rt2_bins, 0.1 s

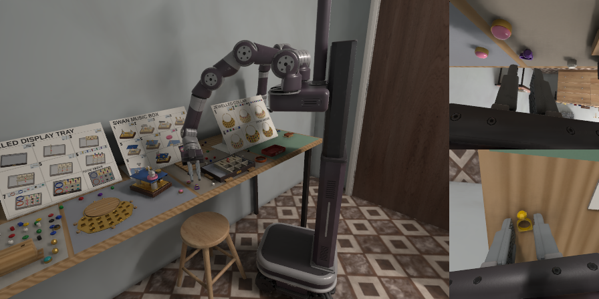R 348 -480 15, 1 -1 -100, 20 98 0, 28. L 382 431 43, -42 59 -69, -82 -58 1, 20. Base. Camera -114 1151 497, 41 -84 -36, -91 -41 -7

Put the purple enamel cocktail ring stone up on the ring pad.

0 128 128 134 128 128 128 179 128 128 128 128 128 128 200 128 128 128
